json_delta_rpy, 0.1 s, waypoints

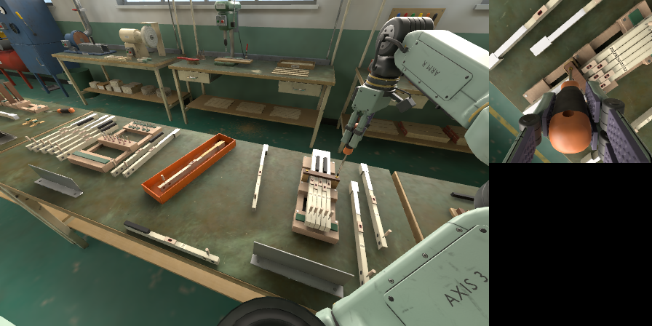R 777 -125 244, 0 0 -100, -79 61 0, 31. Base. Camera 235 29 538, 71 26 -66, 34 -94 0

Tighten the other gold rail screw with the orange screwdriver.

{"arm": {"position": {"x": -1.0, "y": 0.6, "z": 1.1}, "rotation": {"roll": 0.0, "pitch": 0.0, "yaw": 40.1}, "grip": 0.18}, "base": {"forward": 0.5, "left": 0.6, "turn_left": 0.0}}
